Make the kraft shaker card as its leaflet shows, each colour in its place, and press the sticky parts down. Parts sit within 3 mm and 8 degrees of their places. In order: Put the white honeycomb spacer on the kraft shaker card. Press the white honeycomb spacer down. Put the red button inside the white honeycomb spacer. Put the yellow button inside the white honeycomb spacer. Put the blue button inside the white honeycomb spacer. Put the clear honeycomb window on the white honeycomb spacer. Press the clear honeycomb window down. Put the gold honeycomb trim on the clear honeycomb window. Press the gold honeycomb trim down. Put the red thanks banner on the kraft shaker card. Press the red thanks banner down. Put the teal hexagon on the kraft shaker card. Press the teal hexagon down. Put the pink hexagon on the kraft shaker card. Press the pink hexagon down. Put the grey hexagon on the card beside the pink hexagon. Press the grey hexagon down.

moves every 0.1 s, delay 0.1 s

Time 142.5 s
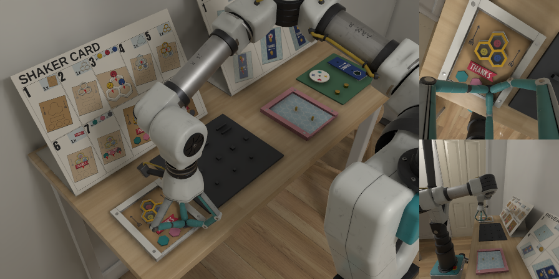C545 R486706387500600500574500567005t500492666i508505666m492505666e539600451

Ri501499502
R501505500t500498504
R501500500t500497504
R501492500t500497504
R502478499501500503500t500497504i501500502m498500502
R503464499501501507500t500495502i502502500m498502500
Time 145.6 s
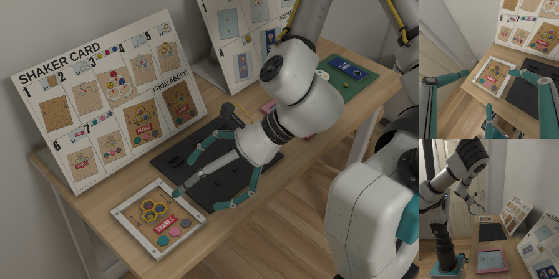C545 R493668387433574501556549567107t500440699i552530700m448530699e570572459

done
